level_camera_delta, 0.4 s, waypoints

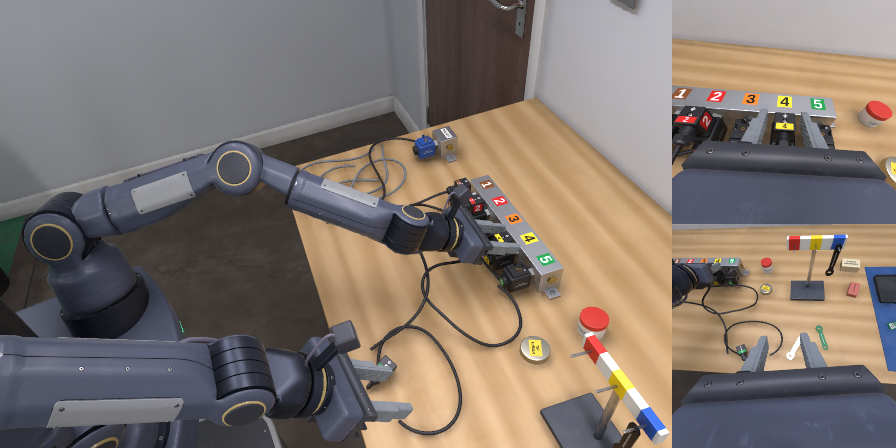R -23 611 323, 66 71 26, 37 0 -93, 46. L 215 758 700, 85 47 23, 26 1 -97, 46. Camera 835, -10 69 72, 99 15 0

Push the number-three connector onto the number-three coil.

R500500500 L487464508502499503500
